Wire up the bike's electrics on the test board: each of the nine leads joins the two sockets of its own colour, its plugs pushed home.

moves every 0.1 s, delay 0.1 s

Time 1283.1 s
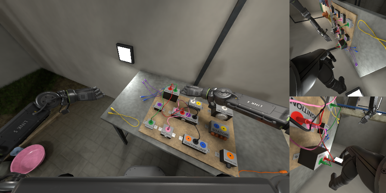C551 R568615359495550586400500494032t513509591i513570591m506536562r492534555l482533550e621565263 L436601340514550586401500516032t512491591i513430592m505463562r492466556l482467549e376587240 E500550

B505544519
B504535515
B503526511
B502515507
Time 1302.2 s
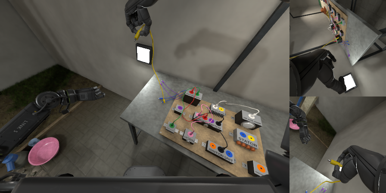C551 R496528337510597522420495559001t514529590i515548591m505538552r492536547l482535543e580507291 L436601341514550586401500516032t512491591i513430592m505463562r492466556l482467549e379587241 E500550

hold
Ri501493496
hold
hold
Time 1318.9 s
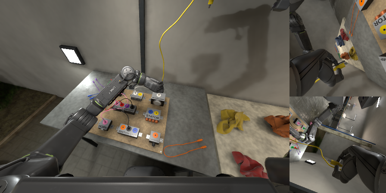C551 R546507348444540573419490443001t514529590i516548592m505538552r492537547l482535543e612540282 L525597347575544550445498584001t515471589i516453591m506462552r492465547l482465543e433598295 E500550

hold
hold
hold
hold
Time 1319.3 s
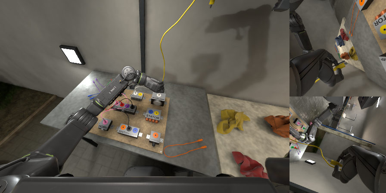C551 R547507348444539573419489443001t514529590i516548592m505538552r492537547l482535543e611541282 L525597347575544550445498584001t515471589i516453591m506462552r492465547l482465543e432598295 E500550

hold
hold
hold
R508500501
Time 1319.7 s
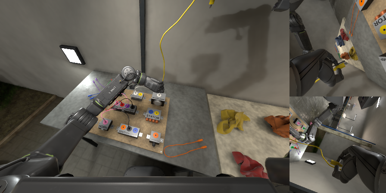C551 R547507348444539573419489443001t514529590i516548592m505538552r492537547l482535543e611541282 L525597347575544550445498584001t515471589i516453591m506463552r492465547l482465543e433598295 E500550

R518501504
R530505509500502500500
R536512514500503499500
R526528520500507498500
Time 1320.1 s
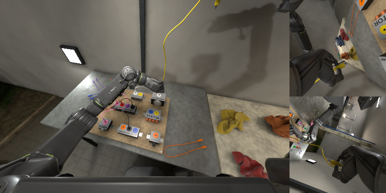C551 R555509351445539573418489444001t514529590i516548592m505538552r492537547l482535543e612542282 L525597347575544550445498584001t515471589i516453591m506462552r492465547l482465543e433598295 E500550

R510544524500510497500e508517492 L498499499
R488556524500511497500 L492497500500498500500
R473559521500511497500 L484496502500495499500
R463559518500509497500t503509496i501491494 L471497506501491499500
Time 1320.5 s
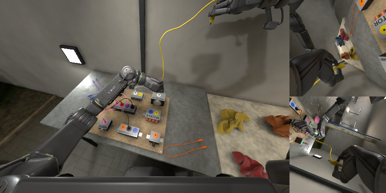C551 R555525360454541579412492453001t514529590i516548592m505538552r492537547l482535543e614548279 L523596348574544551444498583001t515471589i516453591m506462552r492465547l482465543e431598295 E500550

R458558515499509498500t503510495i502489493 L459501509501488498500
R455558514499508498500t503512494i503488492e496516506 L448504512501486498500
R454557514500508498500t502514493i503487492 L440507514501485498500
R453557513500507498500t502515492i503486491 L435509516501485498500
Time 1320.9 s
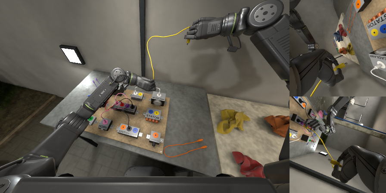C551 R542545366464543583408494462001t515530590i515548591m505538552r492537547l482535543e614554281 L508597352566542562432499573001t515471589i516453591m506462552r492465547l482465543e420600289 E500550

R452556513500507498500t502516491i503485490 L433510516501485499500
R452556512500507499500 L433511517501486499500
R452556512500507499500e480511521 L434511517501486499500
R453557511500507499500 L434511517501487499500
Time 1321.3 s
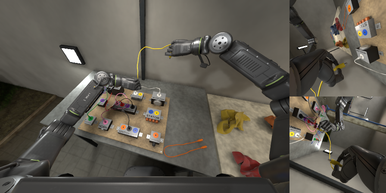C551 R528564371471544585405495470000t515530590i516548591m505538552r492537547l482535543e609559286 L486601358556541572421499561001t515471589i516453591m506463552r492465547l482465543e409601281 E500550

R453556511500507498500 L434511517501487499500
R453557511499507498500 L434512516501487499500
R454557511499508498500 L434513517501487499500e485500482
R455558510499508499500 L435513517502487499500e489501485
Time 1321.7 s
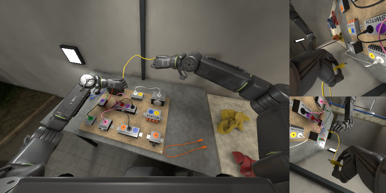C551 R513583375479545587402497478000t515530590i516548591m505538552r492537547l482535543e600562294 L464605365545539580413500549001t515471589i516453591m506463552r492465547l482465543e401600274 E500550

R457559510500508499500 L435513517502487499500
R458560509500507499500 L436513517502486499500
R461562509500508498500 L436514516501485499500
R465564508499508498500 L436515516501485499500
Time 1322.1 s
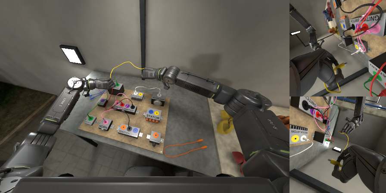C551 R500603379487546588401499486000t515530590i516548591m505538552r492537547l482535543e587577299 L442610371533537587407501536001t515471589i516453591m506462552r492465547l482465543e398600269 E500550

R471566507499508499500 L437517516501484499500
R478563504499507499500 L444517514502484500500
R485557502500505499500 L453517512502484500500
R492546500500504499500 L467516508502487500500
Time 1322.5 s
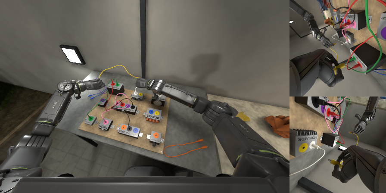C551 R492624381494547588400500494000t515530590i516548591m505538552r492537547l482535543e574592297 L423615376518535592402502519001t515471589i516453591m506463552r492465547l482465543e397600268 E500550

R496537499 L480515505501491500500
R499527499 L490510502
R500520499t501511495i501489494
R501511499t501506497i501493496
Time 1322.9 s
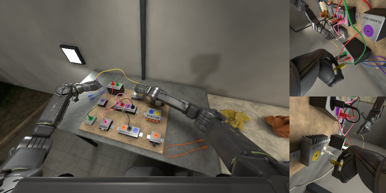C551 R490634381496547588400500496001t515530590i517548591m505538552r492537547l482535543e569597295 L416619378511534593401502511001t515471589i516453591m506462552r492465547l482465543e398601268 E500550

R501505499 L501500499500499500500
hold
Rt502507497
hold
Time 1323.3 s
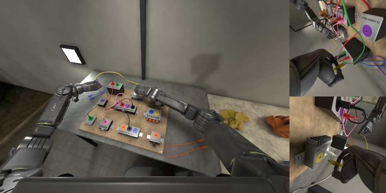C551 R490636381497547588400501496002t515529590i516548591m505538552r492537547l482535543e568598295 L416620378510535593401502510001t515471589i516453591m506462552r492465547l482465543e398601267 E500550

hold
hold
L502498499
R502499499 L503498499
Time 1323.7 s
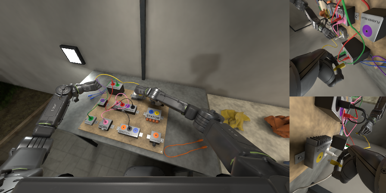C551 R490636381497547588400501496002t515529590i516548591m505538552r492537547l482535543e568598295 L416620378510535593401502510001t515471589i516453591m506462552r492465547l482465543e398601267 E500550

hold
hold
R502499499
hold
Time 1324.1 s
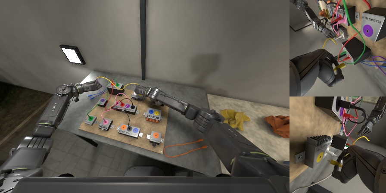C551 R491636382497547588400501496002t515529590i516548591m505538552r492537547l482535543e568598295 L417620378510535593401502510001t515471589i516453591m506462552r492465547l482465543e398601267 E500550

hold
hold
hold
R501499498500499501500
R500503498502496501500
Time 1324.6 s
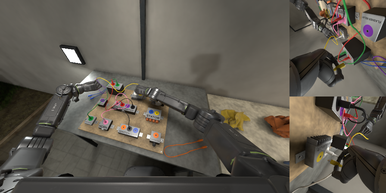C551 R491636382496547588400500496002t515529590i516548591m505538552r492537547l482535543e569598295 L417620378510535593401502510001t515471589i516453591m506462552r492465547l482465543e398601267 E500550

R499507497504493501500
R499510497505491501500
R501511497505491501500
R502509498504493501500
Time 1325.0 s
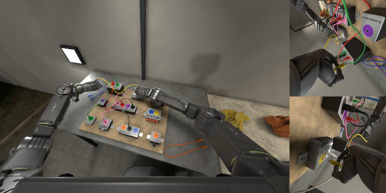C551 R490639381488543590401500487002t515529590i516548591m505538552r492537547l482535543e569595296 L417620378510535593401502510001t515471589i516453591m506462552r492465547l482465543e398601267 E500550

R502508498
hold
hold
hold
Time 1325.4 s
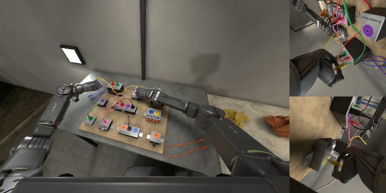C551 R490641381485541590401499484002t515529590i516548591m505538552r492537547l482535543e569594297 L417620378510535593401502510001t515471589i516453591m506462552r492465547l482465543e398601267 E500550

hold
R502500499
R502501499
R502503499
R502504498
R502504498
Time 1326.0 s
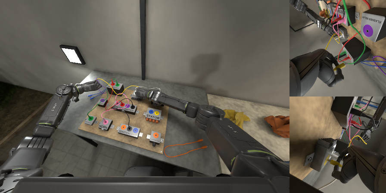C551 R490642381485541590401499484002t515529590i516548591m505538552r492537547l482535543e569594297 L417620378510535593401502510001t515471589i516453591m506462552r492465547l482465543e398601267 E500550

R503503497
R504502497
R505502497t502510495i501492496 L502499499
R504503498t502512494i501490495
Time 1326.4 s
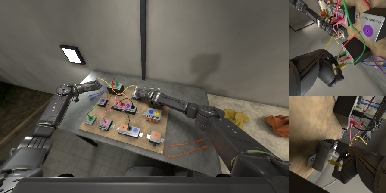C551 R491642381485541590401499483001t514529590i516548591m505538552r492537547l482535543e569595297 L417620378510534593401502510001t515471589i516453591m506462552r492465547l482465543e398601268 E500550

R503505499t502513494i501489494
Rt503514493i502487493
Rt503515492i502485491 L501499499
Rt503515491
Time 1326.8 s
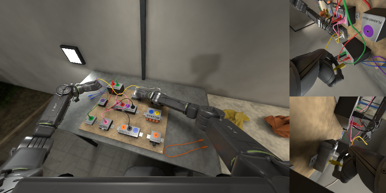C551 R491643381485541590401499483000t514530589i515548591m505538552r492537547l482535543e569595297 L417620379510534593401502510001t515471589i516453591m506462552r492465547l482465543e398601268 E500550

hold
R502503499
hold
R503503499t505521486i505479484
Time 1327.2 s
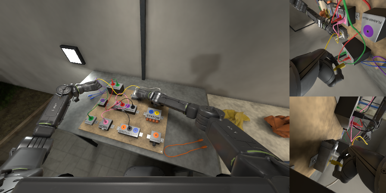C551 R491643381485541590401499483000t514530589i516548591m505538552r492537547l482535543e569595297 L417620378510534593401502510001t515471589i516453591m506462552r492465547l482465543e398601268 E500550

Rt505524483i505477481
R504505500
R504506500
R504508500t506524483i506476481
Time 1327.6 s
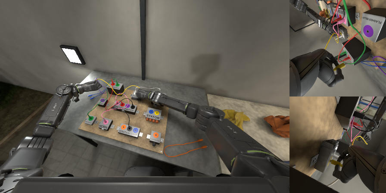C551 R491644381484541590401499483000t513531589i515549591m505538552r492537547l482535543e569595297 L417620378510534593401502510001t515471589i516453591m506463552r492465547l482465543e398601268 E500550

R505509500
hold
hold
hold
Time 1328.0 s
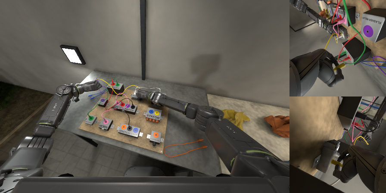C551 R492645381484541590401499483000t513532589i515549591m505538552r492537547l482535543e568595297 L417620379510534593401502510001t515471589i516453591m506462552r492465547l482465543e398601268 E500550

R504505499
hold
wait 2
R502502499t506522485i506477483
R501499499t505518489i504480487
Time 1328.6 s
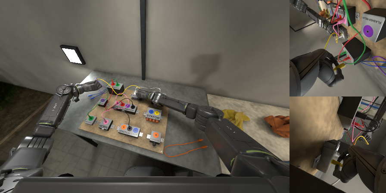C551 R492645381484541590401499483000t513532589i515549591m505538552r492537547l482535543e568595297 L417620379510534593401502510001t515471589i516453591m506462552r492465547l482465543e398601268 E500550

R501497499t504514492i503484491r500500499
R502496499500500499500t503509495i502489494
R502495499t502507496i501490495
R502495499t502506497i501492496
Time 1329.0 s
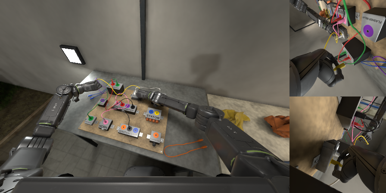C551 R491644381485542590401499484000t515530590i516549592m505538552r492536546l482535542e569595297 L417620378510535593401502510001t515471589i516453591m506462552r492465547l482465543e398601267 E500550

Rt501505498i502493497
Rt500505498i501494497
R501496498t499505498
Rt499504498r500500501
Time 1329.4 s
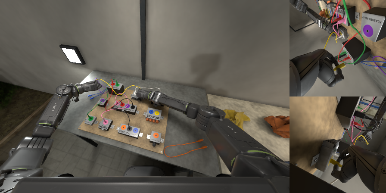C551 R492644381485542590401500484002t516529591i516549592m505538552r492536546l482535542e569595296 L417620378510535593401502510001t515471589i516453591m506462552r492465547l482465543e398601267 E500550

Ri501495497m500500501l500500501
hold
R501498498t499502499i500497499 L505495497
R501499499t499500500i500499500m500500499r500500499l500500499 L510489495500501500500
R502496496t500499500i500501500m500500499l500500499 L520484491500502500500
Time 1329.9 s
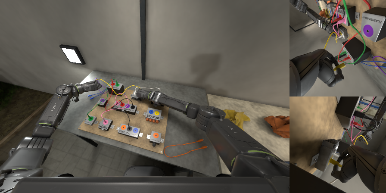C551 R492643381485541590401500484002t516529591i515549592m505538553r492536547l481535543e569595296 L418619378510535593401502510001t515471589i516453591m506462552r492465547l482465543e398601266 E500550

R504489492t500498500i500502500 L532482487499503501500
R507478487t500498500i500502500 L544483482499504501500e497502491
R510466483t500497500i500502500 L555484478499505500500e498504491
R514454482t499492501i499508499m500499504r500498502l500500501 L562486475499505500500e499504492
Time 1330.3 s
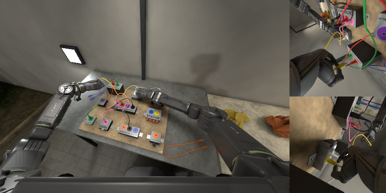C551 R493639379485542590401500484005t516527591i515551592m505538552r492536546l481535542e575595295 L428614374513536592401501513001t515471589i516453591m506462552r492465547l482465543e396601263 E500550

R518445481499500500500t498487500i499513499m500498506r500498505l501498504 L565489473499505500500e500504494
R523440480t497485501i498516500m500499507r500499504l501499503e540477495 L566492473499505500500
R527438479499500500500t497488501i498512500m500500505r500499503l501499505e541473494 L567496473499504500500
R532440478499500500500t498494500m500500504r500501503e542469492 L567498473499504500500
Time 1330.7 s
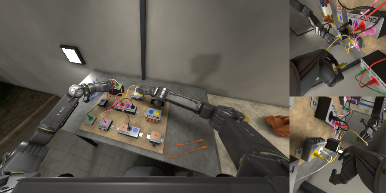C551 R498622373485542589401500484026t514513592i513566592m505536559r492534551l482534545e588589293 L449611366517537591402501518001t515471589i516453591m506462552r492465547l482465543e396602262 E500550

R536441478499500500500t499498499r500500503e543464490 L568500472499504500500
R541445477498500500500r500501503e544460486 L567502472499505500500
R545449476r500500502l500500501 L567504473498505500500
R549454475498500500500l500500501 L566506473498505500500
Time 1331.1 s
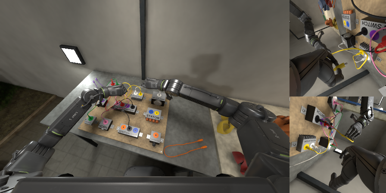C551 R510603366486544589401500484031t513509591i513570592m505536562r492535554l482533548e602577288 L471611357521538590403501523001t515471589i516453591m506462552r492465547l482465543e401607263 E500550

R552460474498500500500r500499501 L566509473499504500500
R556466473 L565512473499504500500
R559474471498500500500 L564515473499504500500
R562483471498500500500l500499501 L563518474499504500500
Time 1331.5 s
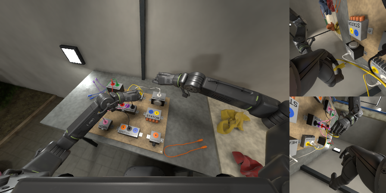C551 R527590357486545588401500484031t513509591i513570592m505536562r492534555l482533549e616564276 L492615349525540588404501527001t515471589i516453591m506462552r492465547l482465543e414616264 E500550

R563492470498501500500 L561523475499504500500e543520497
R563503471498501500500 L556526477499504500500e539516496
R561514472497501500500 L548528479498504500500
R555523475 L537528483499504500500
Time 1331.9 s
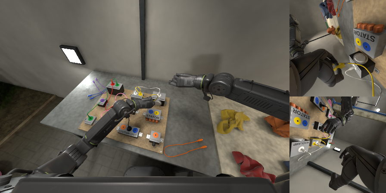C551 R548588348486547587401500484031t513509591i513570592m505536562r492534555l482532550e626557257 L512622341529541586405501531001t515471589i516453591m506462552r492465547l482465543e427622262 E500550

R546529480 L526526488499504501500
R535530485499501499500 L516523492
R523527490498501499500 L509519495
R514520494 L504514497
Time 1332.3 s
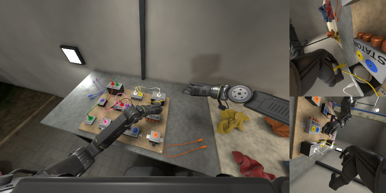C551 R562597341486549586401499485031t513509591i513570592m505536562r492534555l482532550e628557246 L521631338532542585406501535001t515471589i516453591m506462552r492465547l482465543e431624261 E500550

hold
hold
hold
hold
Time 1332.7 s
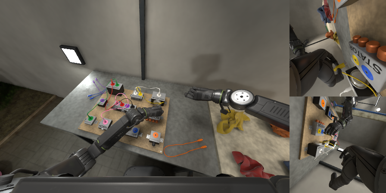C551 R565601340487550586401500485031t513509591i513570592m505536562r492534555l482532550e628557246 L522634337532542585406501535001t515471589i516453591m506462552r492465547l482465543e432624260 E500550

hold
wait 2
R497499499 L497499499
hold
hold
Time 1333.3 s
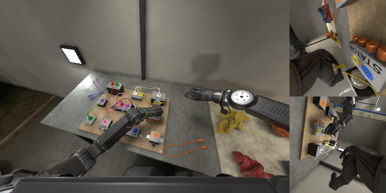C551 R565601340487550586401500485031t513509591i513570592m505536562r492534555l482532550e628557246 L522634337532542585406501535001t515471589i516453591m506462552r492465547l482465543e432624261 E500550

hold
hold
L499504499
L499508500
